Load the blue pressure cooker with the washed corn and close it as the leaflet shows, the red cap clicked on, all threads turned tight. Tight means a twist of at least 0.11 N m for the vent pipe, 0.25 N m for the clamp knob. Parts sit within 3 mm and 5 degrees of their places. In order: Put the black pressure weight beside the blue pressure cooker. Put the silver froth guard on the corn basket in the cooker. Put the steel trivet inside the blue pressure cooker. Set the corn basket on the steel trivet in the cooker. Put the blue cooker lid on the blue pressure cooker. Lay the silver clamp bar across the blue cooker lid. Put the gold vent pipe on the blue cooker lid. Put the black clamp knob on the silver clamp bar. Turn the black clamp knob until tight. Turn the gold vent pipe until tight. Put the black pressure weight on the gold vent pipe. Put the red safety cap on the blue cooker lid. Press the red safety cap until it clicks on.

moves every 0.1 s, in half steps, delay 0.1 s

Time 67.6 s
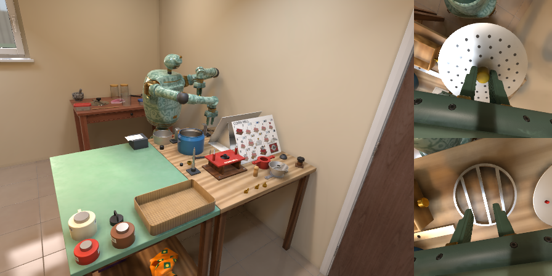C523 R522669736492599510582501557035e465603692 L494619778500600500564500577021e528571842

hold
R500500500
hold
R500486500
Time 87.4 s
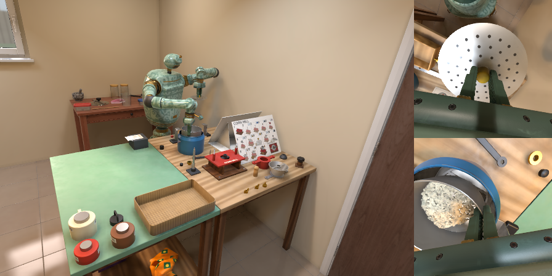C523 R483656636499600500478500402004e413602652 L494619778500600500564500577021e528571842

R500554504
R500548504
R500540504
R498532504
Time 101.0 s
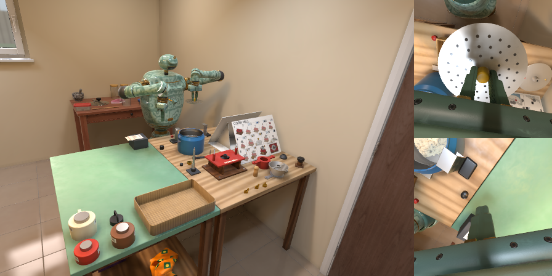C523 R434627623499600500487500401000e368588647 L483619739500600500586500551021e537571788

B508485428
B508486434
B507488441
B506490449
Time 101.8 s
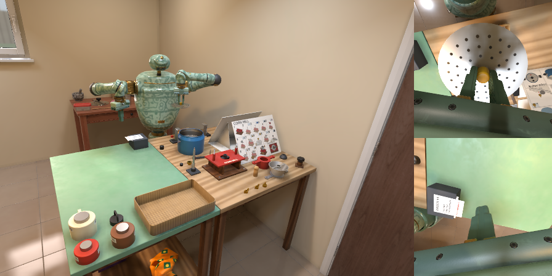C523 R373627612500600501453500412000e319588658 L459619704500600500598500518021e527571731

hold
hold
hold
hold
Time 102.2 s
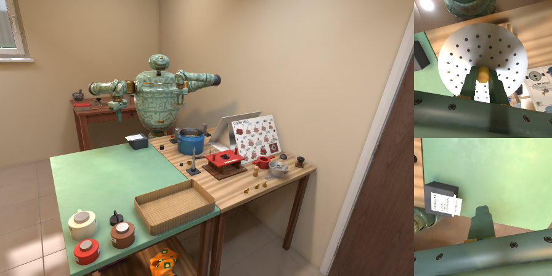C523 R371627612499600501452500412000e317588659 L459619703500600500599500517021e526571729

L510498481500496500500
L526498459500490500500
L541498433500482500500
L551500414500476500500
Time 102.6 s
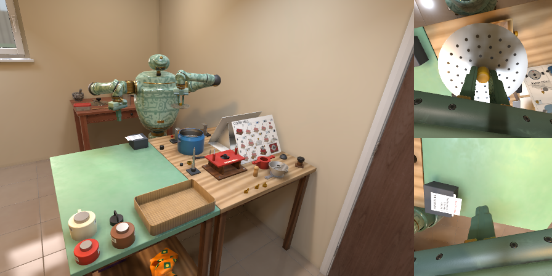C523 R371627612499600501452500412000e317588659 L461618698500600501598500520021e526572729

L556508405500476498500e498522484
L556516405498476498500e491526477
L556526407498476498500e491532475
L554534410498476498500
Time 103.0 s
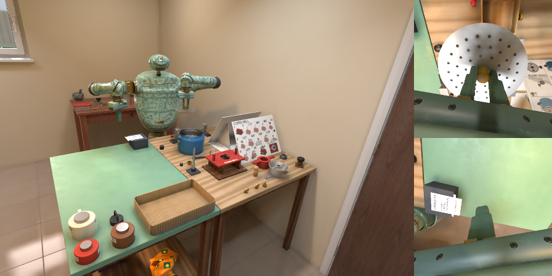C523 R371627612499600501452500412000e317588659 L472621678500600501593500538021e526576726

L552544410498476498500
L549548414498478498500
L535550438498484498500
L522546461496490498500
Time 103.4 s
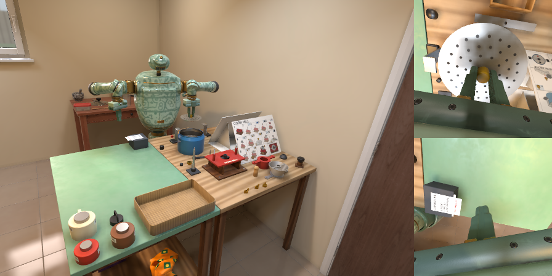C523 R371627612499600501452500412000e317588659 L483628660500600502586499552021e522584719

L510526483
L502506496
L498498500
hold
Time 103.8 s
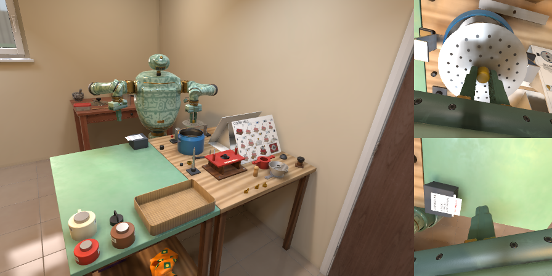C523 R371627612499600501452500412000e317588659 L487636653500600500582500557021e521588717

hold
L494504501
L490512499
L488526499
L490540499
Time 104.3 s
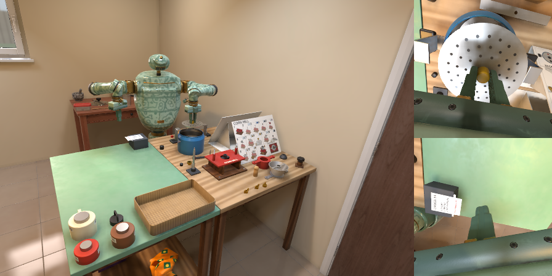C523 R371627612499600501452500412000e317588659 L486638652500600500582500557021e520589716

L494556499
L498566500
L498570502
L500566502500500500500e498548498
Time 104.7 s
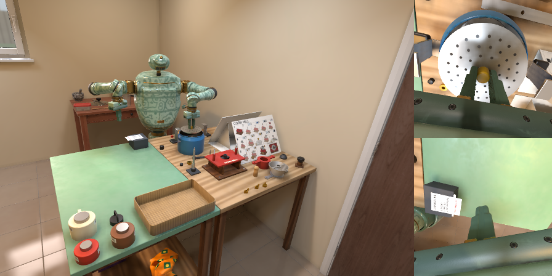C523 R371627612499600501452500412000e317588659 L484650652500600500582500557021e520596716

L500558502
L500548502
L500532502
L500520502500500500500
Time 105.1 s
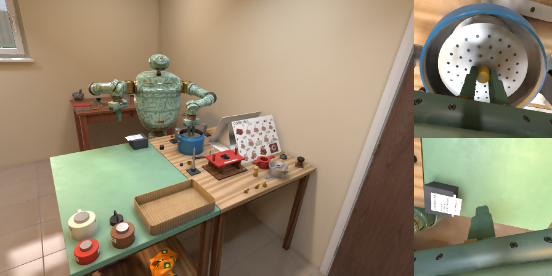C523 R371627612499600501452500412000e317588659 L484663652500600500582500557021e519605716

L498514500
L500508500
hold
hold
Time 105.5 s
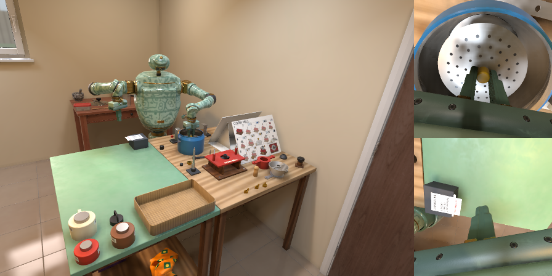C523 R371627612499600501452500412000e317588659 L484667652500600500582500557021e519607716

L500500502
L500498502
L500500502
L500502500
hold
hold
L500502500500500500517
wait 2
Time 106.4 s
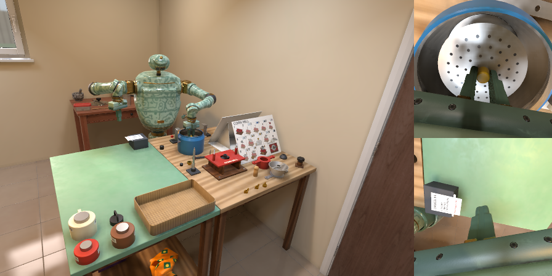C523 R371627612499600501452500412000e317588659 L484667652500600500582500557021e519607716

hold
hold
hold
L500496502
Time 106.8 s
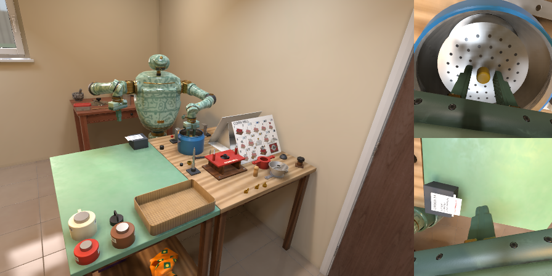C523 R371627612499600501452500412000e317588659 L484667652500600500582500557038e519607716

L500486502
L500470502
L500444500
L498420500
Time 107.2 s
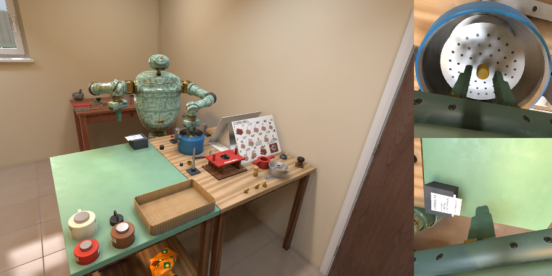C523 R371627612499600501452500412000e317588659 L484663652500600500582500557038e519606716

L498404500
L500400500
L500418502
L498446502
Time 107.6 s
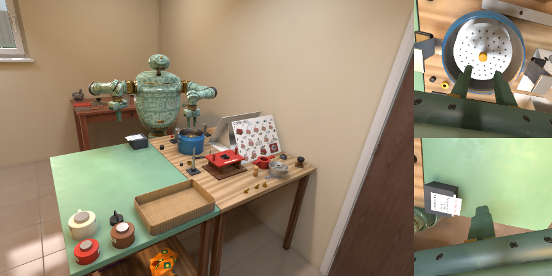C523 R371627612499600501452500412000e317588659 L484642652500600500582500557038e520594715

L500474500
hold
hold
hold
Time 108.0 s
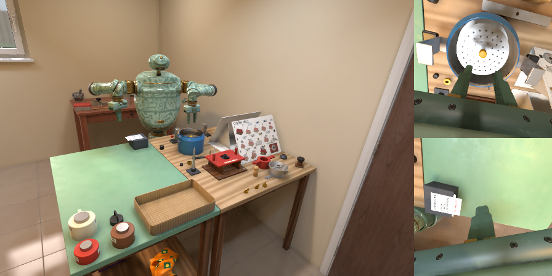C523 R371627612499600501452500412000e317588659 L484637652500600500582500557038e519589715

L498500502
L501500506500502500517
L517500522500510500500
L535498544500520500500
L554498573500534502500
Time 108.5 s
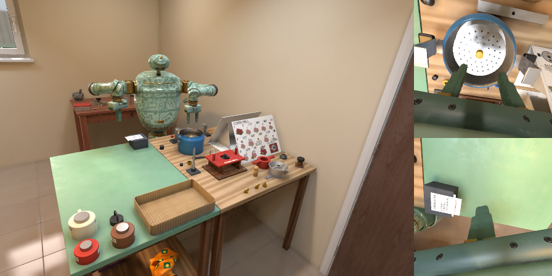C523 R371627612499600501452500412000e317588659 L486638654500600500584499554055e521589717

L571498595500544502500
L578498604502550500500
L578498604502550500500e554522607
L578500602502550500500
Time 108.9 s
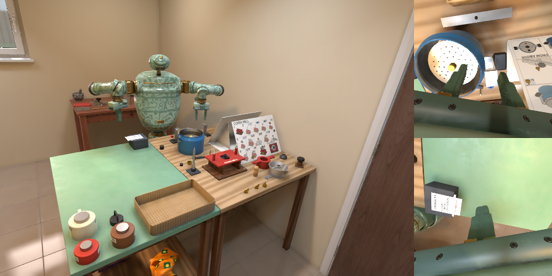C523 R371627612499600501452500412000e317588659 L502637675500600500598500521055e535592736

L578500602502550500500
L578500604502550500500
L578504604502548500500
L578514602502548498500
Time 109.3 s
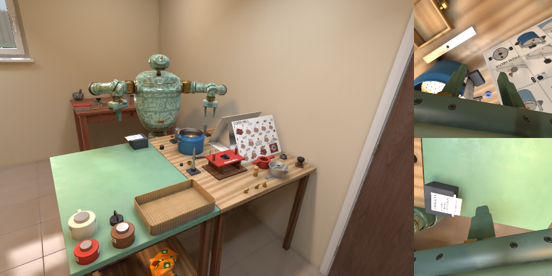C523 R371627612499600501452500412000e317588659 L520638697500600500599500484055e543596761

L575522600502548498500
L575530598502548500500
L573536597502546500500
L573540597502546500500
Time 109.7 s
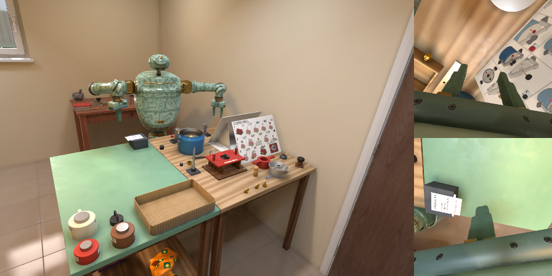C523 R371627612499600501452500412000e317588659 L534642716500600500589500454055e542596788

L573540597502546500500
L573540597500548500500
L573540597500548500500e465492566
L573542597500546500500e469500552
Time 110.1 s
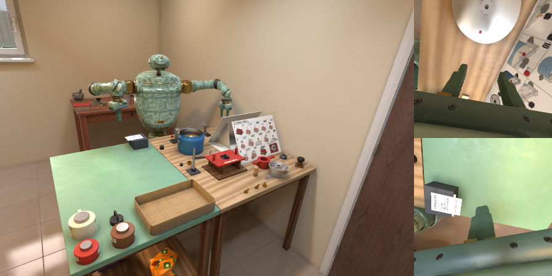C523 R371627612499600501452500412000e317588659 L553653739500600500564500423055e535592807

L568544591500544500500e473504543
L552554571500536498500
L535560546500524498500
L519552522502512498500
